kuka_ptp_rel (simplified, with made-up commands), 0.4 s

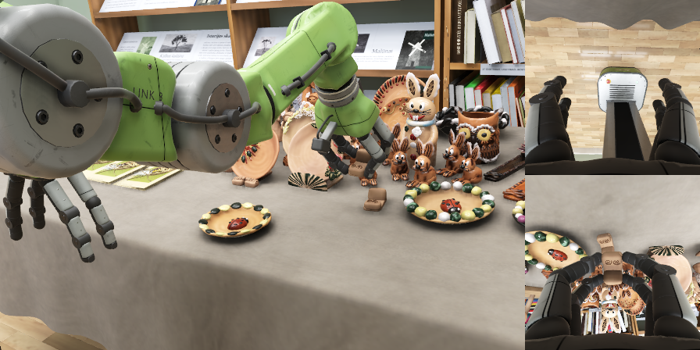R joints -4 40 18 44 155 85 72, 779 -154 91, 49 3 -87, 3 100 5, 25, tips 18 -20 146, 18 21 146, -18 21 146, -18 -20 146. L joints -19 -47 89 72 117 151 -134, 376 96 100, 0 0 -100, 0 -100 0, 126, tips 18 74 147, 18 -74 147, -18 -74 147, -18 74 147. Torso joints 641. Camera 0 -510 403, 76 54 -35, 55 -83 -10

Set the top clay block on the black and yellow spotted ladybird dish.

R: PTP_REL {A1 -7.61, A2 -3.71, A3 6.17, A4 1.99, A5 -10.13, A6 15.83, A7 0.28}
R: GRIP(10.4)
L: PTP_REL {A1 -0.04, A2 0.07, A3 0.00, A4 -0.09, A5 -0.03, A6 0.02, A7 0.02}
